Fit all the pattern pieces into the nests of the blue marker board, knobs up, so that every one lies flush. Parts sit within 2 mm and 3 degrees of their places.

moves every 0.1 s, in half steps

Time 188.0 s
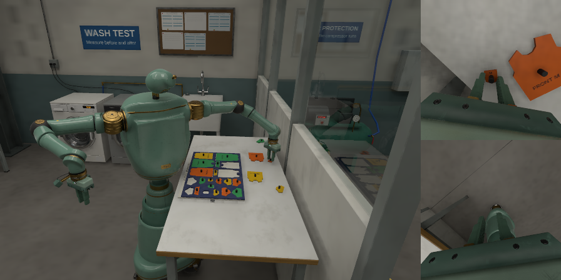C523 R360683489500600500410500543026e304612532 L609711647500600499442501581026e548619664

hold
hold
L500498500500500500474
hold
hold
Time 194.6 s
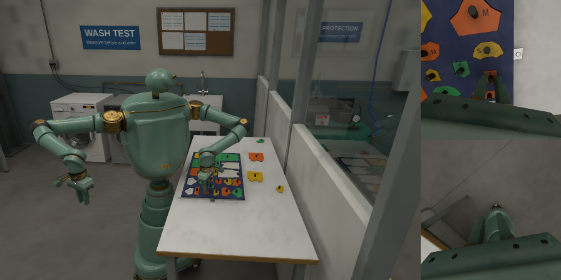C523 R360683489500600500410500543026e304612532 L495709549499600500459500409026e548628593

hold
L500498500
L500490500
L500476500
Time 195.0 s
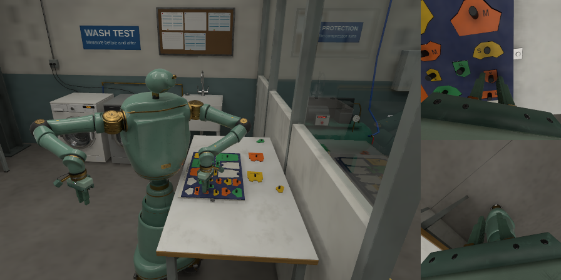C523 R360683489500600500410500543026e304612532 L495707549499600500459500409026e548628593

L506462500500498500500
L518452502500496500500
L541454507500488500500
L572466510502480499500
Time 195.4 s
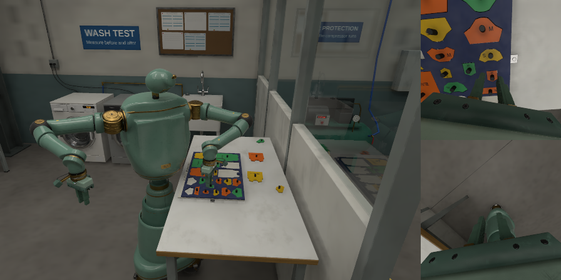C523 R360684488500600500410500543026e304612532 L501698550499600500465499406026e551622598

L598480513502474499500
L618492515500468500500
L628498518500466500500
L630500519502464499500
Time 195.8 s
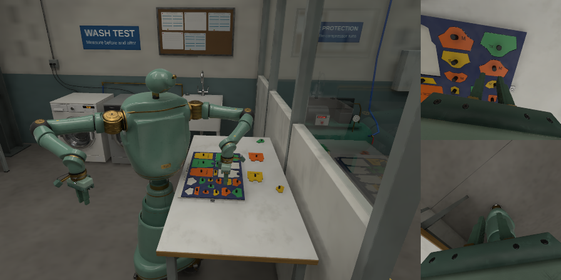C523 R360683489500600500410500543026e304612532 L526697553499600500487499401026e556619614

L631500516501464497500
L631502516501464497500
L630500519499464498500
L628500518500466500500
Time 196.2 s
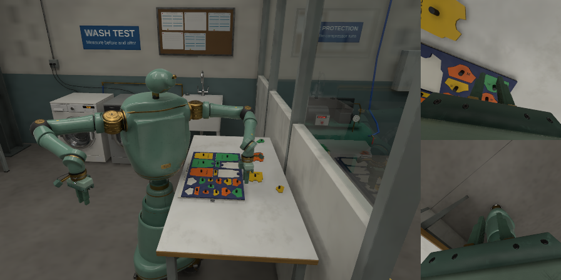C523 R360683489500600500410500543026e304612532 L554697556499600499514500401026e557619625

L629500517502466499500
L631500516501464497500e501496496
L629500517501464497500
L629500517499464498500
